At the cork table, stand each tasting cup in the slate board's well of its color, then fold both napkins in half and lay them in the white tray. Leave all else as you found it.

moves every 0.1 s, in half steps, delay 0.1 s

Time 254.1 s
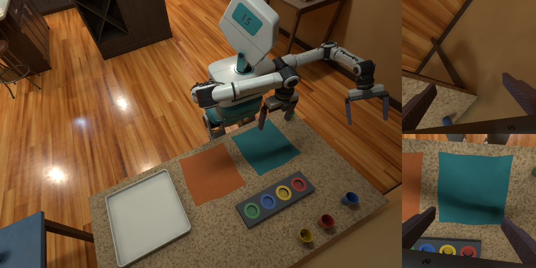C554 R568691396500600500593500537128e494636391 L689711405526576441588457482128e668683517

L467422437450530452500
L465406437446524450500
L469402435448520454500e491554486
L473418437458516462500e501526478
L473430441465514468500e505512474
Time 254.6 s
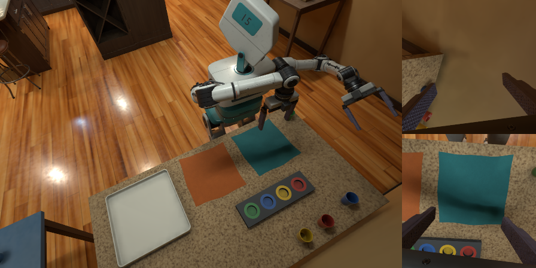C554 R568691396500600500593500537128e494636391 L680690388529528409556418493128e666704517

L470430447469514467500e507502474
L460422456468516465500e509492476
L446418462468518463500e509492476
L433422469470520461500e509488476
L421430475474522459500e509484478
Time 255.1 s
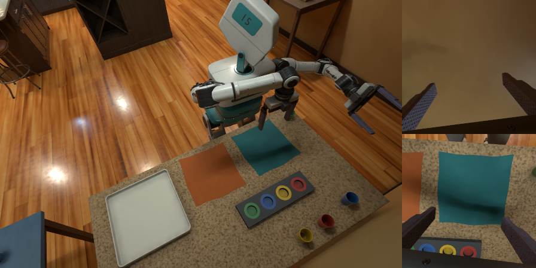C554 R568691396500600500593500537128e494636391 L669669374518490402527405515128e668704509

L411444482478526457500e509482482
L401460488482528455500e507480482
L398480492486528453500e507476486
L396498497490530450500
L398520498496530450500
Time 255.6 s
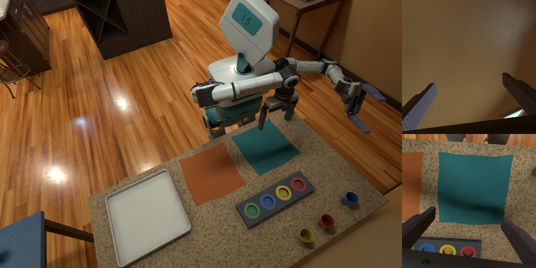C554 R568691396500600500593500537128e494636391 L644655370485469406492406532128e670699503

L404538502502528450500
L414556506506526450500e504474490
L430572509510526450500
L446590510516522449500
L463596514518518449500
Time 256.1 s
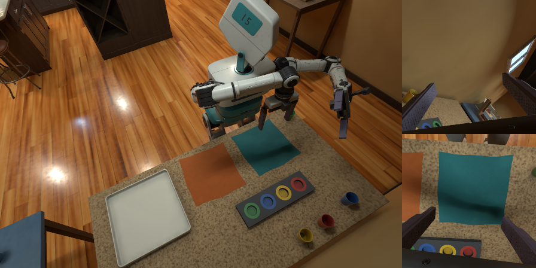C554 R568691396500600500593500537128e494636391 L620667371450487414459417537128e671693500

Re498500500 L481600515520516451500e502474498
L499600514522512453500e502474496
Re500498502 L515588513520506453500e500474498
L527574513518502457500e498478500
L538554508514498461500e498480502
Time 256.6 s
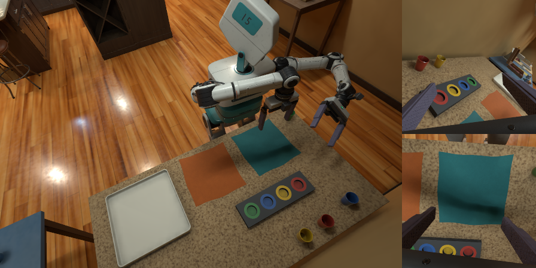C554 R568691396500600500593500536128e494636391 L616693375443527422428437531128e672686499

L546540504512494463500e498476500
L550530502510492466500e498476498
L552522502509490468500e498480500
L556516502507490470500e498482502
L556512504505488472500e498486502
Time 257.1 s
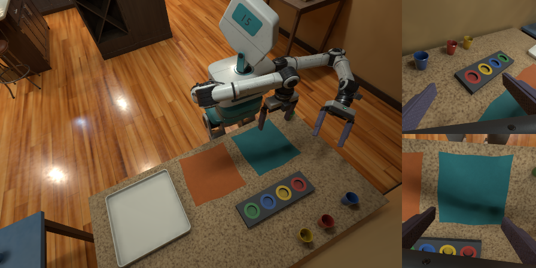C554 R568691396500600500593500536128e494636391 L628704376461552424410462521128e671681500

L556508504505488474500e498486504
L556504504505488478500e498486504
L554500504503488480500e498488504
L548498504503488480500e498488502
L544498504503488482500e498488502
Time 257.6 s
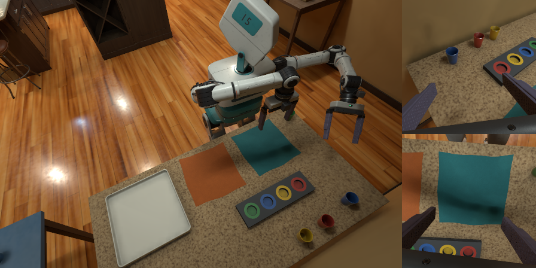C554 R568691396500600500593500537128e494636391 L644706377483562423402484509128e671677501

L540496504501490486500e498492502
L534494504501492488500e498492502
L530494505502492490500
L522496503500494492500
L516498501500496494500
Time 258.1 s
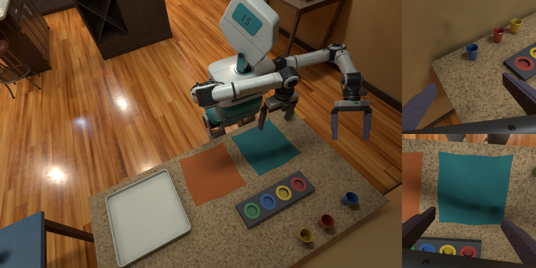C554 R568691396500600500593500536128e494636391 L654704378498564423400497500128e671675502

L508498502
L504498500
hold
hold
R513510521508516500460
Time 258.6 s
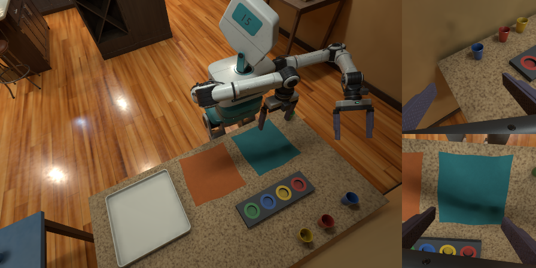C554 R568691396500600500593500537128e494636391 L657704378501564423400500498128e671675502

R526522545518534499460
R541534564528550501460
R547540576534560501500
R552542582536564500460
R554544582536566498477e510516490
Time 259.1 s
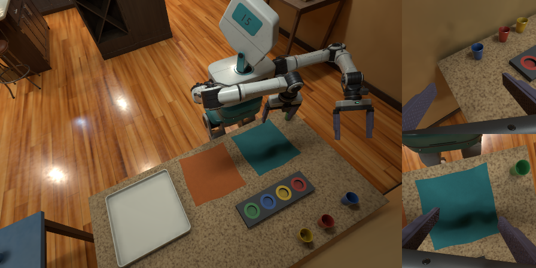C554 R576698409503598518600497502103e500639390 L657704378501564423400500498128e671675502

R558546580536566492500e495512488
R562548579533566485500e483508489
R563550577529564479500
R563550573527564475500
R561548569525562475500
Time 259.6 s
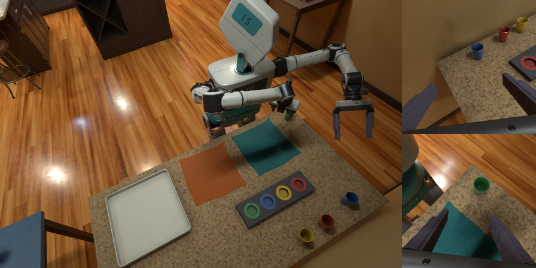C554 R592711430530587539582497443080e500641388 L656704378501564423400500498128e671675502

R555546566523558477500
R544538552519546481500
R530526535513532485500
R515514515508518492500
hold
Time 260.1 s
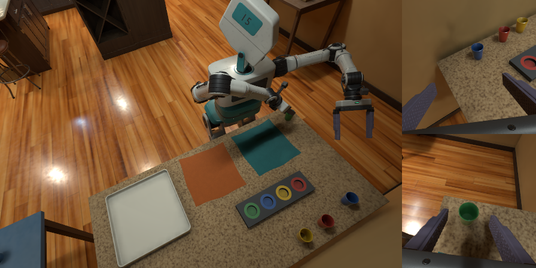C554 R605722446561572532546500411080e507630401 L657704378501564423400500498128e671675502

hold
hold
hold
hold
hold
Re497508488
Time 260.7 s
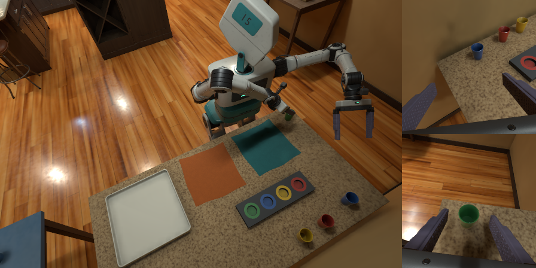C554 R606723446563571531544500410080e508629403 L656704378501564423400500498128e671675502

hold
Re497514482
Re495518478
Re495520476
Re495524470
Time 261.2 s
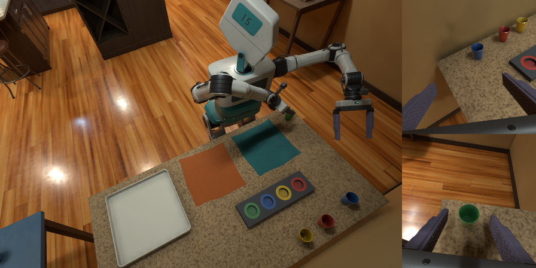C554 R606723446563571531544500410080e507632400 L656704378501564423400500498128e671675502

Re494534464
Re494544458
Re494556452
Re496566450
R502504502e500572454
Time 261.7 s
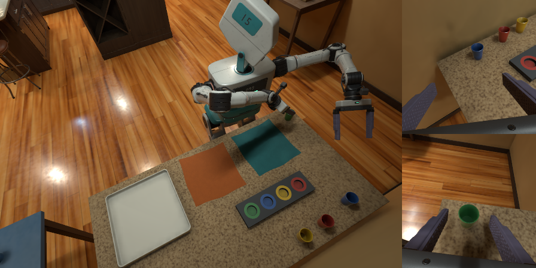C554 R606723446563571531544500410080e506642389 L656704378501564423400500498128e671675502

R514522507e519562471
R527542513
R533558519500498498500
R535560518
R529552515
